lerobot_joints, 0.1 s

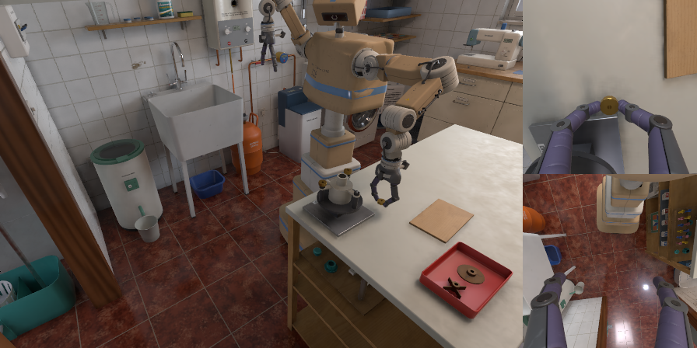R joints 147 0 -109 81 -84 58 75, 337 -83 387, 0 0 -100, 0 100 0, 126, tips 0 -74 146, 0 74 147. L joints 4 99 -32 92 -61 8 7, 224 621 45, 0 0 -100, -10 100 0, 21, tips 0 18 146, 0 -19 146. Torso joints 517. Base. Camera 898 1208 702, -30 -78 -55, -92 39 -5
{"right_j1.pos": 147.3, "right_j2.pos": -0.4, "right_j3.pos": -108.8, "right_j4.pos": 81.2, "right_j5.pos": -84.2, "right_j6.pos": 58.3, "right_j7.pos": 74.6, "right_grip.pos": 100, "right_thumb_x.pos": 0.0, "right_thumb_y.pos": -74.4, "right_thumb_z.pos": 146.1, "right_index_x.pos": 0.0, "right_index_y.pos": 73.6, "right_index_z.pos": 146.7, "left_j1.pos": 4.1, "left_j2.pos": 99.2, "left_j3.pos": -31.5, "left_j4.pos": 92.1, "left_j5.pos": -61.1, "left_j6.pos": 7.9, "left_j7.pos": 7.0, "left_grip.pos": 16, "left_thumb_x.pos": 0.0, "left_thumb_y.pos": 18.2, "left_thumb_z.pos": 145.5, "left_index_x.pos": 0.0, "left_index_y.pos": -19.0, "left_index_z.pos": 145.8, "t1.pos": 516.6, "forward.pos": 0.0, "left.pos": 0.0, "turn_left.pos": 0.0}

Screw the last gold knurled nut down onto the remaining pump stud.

{"right_j1.pos": 147.3, "right_j2.pos": -0.3, "right_j3.pos": -108.8, "right_j4.pos": 81.3, "right_j5.pos": -84.2, "right_j6.pos": 58.2, "right_j7.pos": 74.6, "right_grip.pos": 100, "right_thumb_x.pos": 0.0, "right_thumb_y.pos": -74.4, "right_thumb_z.pos": 146.1, "right_index_x.pos": 0.0, "right_index_y.pos": 73.6, "right_index_z.pos": 146.8, "left_j1.pos": 5.2, "left_j2.pos": 99.8, "left_j3.pos": -30.5, "left_j4.pos": 92.2, "left_j5.pos": -63.3, "left_j6.pos": 8.6, "left_j7.pos": 12.4, "left_grip.pos": 4, "left_thumb_x.pos": 0.0, "left_thumb_y.pos": 6.1, "left_thumb_z.pos": 141.0, "left_index_x.pos": 0.0, "left_index_y.pos": -1.0, "left_index_z.pos": 139.3, "t1.pos": 516.6, "forward.pos": 0.1, "left.pos": 0.0, "turn_left.pos": 0.0}
